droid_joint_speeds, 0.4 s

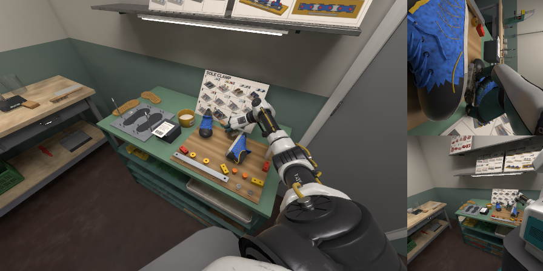R joints 31 45 59 83 -73 -117, 545 -512 73, 59 -12 -80, 21 98 1, 34, tips 13 22 124, 26 80 126, 5 61 121, -10 43 56, -22 42 51. Torso joints 415. Base. Head -30 45. Camera 65 -46 670, 61 -35 -71, -50 -87 0

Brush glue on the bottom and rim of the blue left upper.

[0.19, 0.05, -0.26, 0.00, -0.13, -0.15, 0.80, 0.007, 0.000, 0.000, 0.000, 0.000, 0.000, 0.000, 0.000, 0.000, 0.000, 0.000, 0.000, 0.000, 0.000, 0.000, 0.000, 0.000, 0.000, 0.000, 0.00, 0.00]
